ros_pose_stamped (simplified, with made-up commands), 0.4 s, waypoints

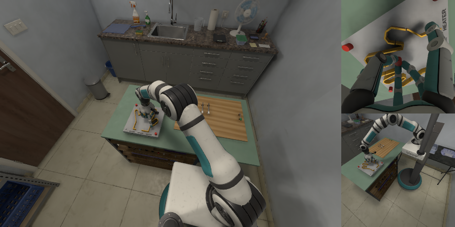R 510 475 913, 1 0 -100, -18 98 -1, 11, tips 0 -13 145, 89 -29 145, 8 12 146, -8 11 146, -89 -29 145. Base. Head 12 54. Camera 14 205 1699, 57 11 -81, 20 -98 0
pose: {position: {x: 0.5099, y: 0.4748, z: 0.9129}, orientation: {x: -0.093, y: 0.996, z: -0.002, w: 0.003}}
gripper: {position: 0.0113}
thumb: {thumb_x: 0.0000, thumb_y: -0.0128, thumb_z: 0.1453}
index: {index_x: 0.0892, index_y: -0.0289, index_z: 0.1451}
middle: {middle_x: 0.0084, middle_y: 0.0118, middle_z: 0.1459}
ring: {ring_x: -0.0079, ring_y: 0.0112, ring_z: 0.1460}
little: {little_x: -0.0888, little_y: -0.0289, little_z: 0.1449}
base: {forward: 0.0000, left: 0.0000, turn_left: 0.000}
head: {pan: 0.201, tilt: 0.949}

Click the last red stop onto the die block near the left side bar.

pose: {position: {x: 0.4217, y: 0.5810, z: 0.9121}, orientation: {x: -0.154, y: 0.988, z: -0.001, w: -0.001}}
gripper: {position: 0.0002}
thumb: {thumb_x: 0.0000, thumb_y: 0.0092, thumb_z: 0.1297}
index: {index_x: 0.0888, index_y: -0.0288, index_z: 0.1452}
middle: {middle_x: -0.0040, middle_y: -0.0060, middle_z: 0.1316}
ring: {ring_x: 0.0039, ring_y: -0.0059, ring_z: 0.1326}
little: {little_x: -0.0894, little_y: -0.0290, little_z: 0.1447}
